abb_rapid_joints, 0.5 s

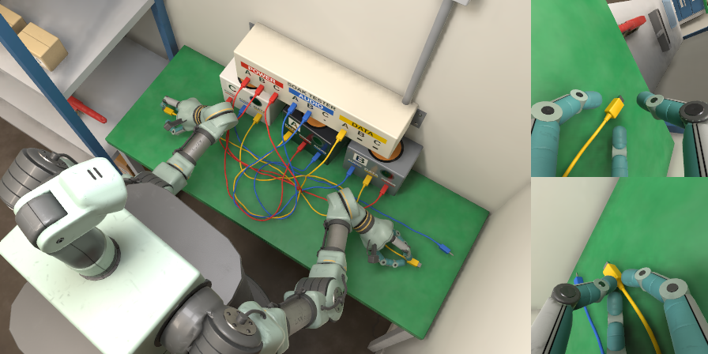R joints 30 12 -41 55 13 -114 -30, 514 -368 13, 14 -82 -56, -9 55 -83, 13, tips 0 -12 147, 17 1 146, -14 2 146. L joints 19 -4 6 70 -23 -113 -49, 437 407 43, -12 81 -57, -9 57 82, 45, tips 0 30 146, 26 -15 146, -26 -15 146. Torso joints 486. Base. Camera 60 -323 1372, 27 26 -93, 63 -77 -3
T_ROB_R: MoveAbsJ [29.7,12.1,-41.5,54.9,13.5,-114.3,-29.5], vmax, fine, tool0;
T_ROB_R: g_MoveTo 12.6;
T_ROB_R: Set_thumb [0.0,-12.0,146.9];
T_ROB_R: Set_index [17.0,1.4,146.1];
T_ROB_R: Set_middle [-13.8,1.8,145.7];
T_ROB_L: MoveAbsJ [19.2,-3.8,6.3,70.0,-23.4,-113.2,-49.3], vmax, fine, tool0;
T_ROB_L: g_MoveTo 44.5;
T_ROB_L: Set_thumb [0.0,30.1,146.4];
T_ROB_L: Set_index [26.3,-15.3,146.3];
T_ROB_L: Set_middle [-26.2,-15.2,146.3];
Set_torso [485.8];
Set_base [0.0,0.0,0.0];

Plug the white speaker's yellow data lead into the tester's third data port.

T_ROB_R: MoveAbsJ [30.0,12.0,-41.7,53.4,13.6,-113.3,-29.5], vmax, fine, tool0;
T_ROB_R: g_MoveTo 0.0;
T_ROB_R: Set_thumb [0.0,-12.5,146.1];
T_ROB_R: Set_index [6.1,3.7,146.4];
T_ROB_R: Set_middle [-4.7,2.5,146.2];
T_ROB_L: MoveAbsJ [19.2,-3.8,6.3,70.0,-23.4,-113.3,-49.3], vmax, fine, tool0;
T_ROB_L: g_MoveTo 44.4;
T_ROB_L: Set_thumb [0.0,30.2,146.4];
T_ROB_L: Set_index [26.1,-14.8,146.3];
T_ROB_L: Set_middle [-26.4,-15.5,147.0];
Set_base [0.1,-0.1,0.0];
